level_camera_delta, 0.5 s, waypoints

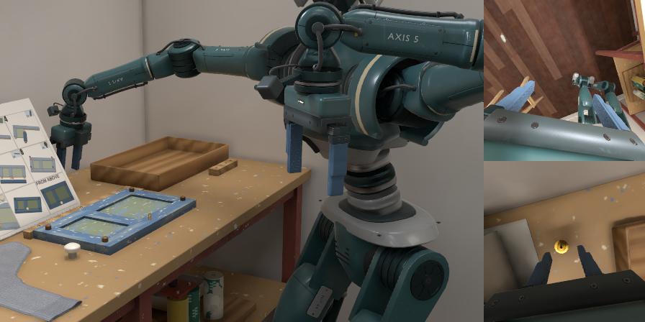R -457 512 1824, -16 98 8, 45 0 89, 50. L 105 279 969, 0 100 0, -39 0 92, 110. Base. Camera 583, 0 26 97, 100 -1 0

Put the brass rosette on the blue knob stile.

R489556494500501500500 B500500500
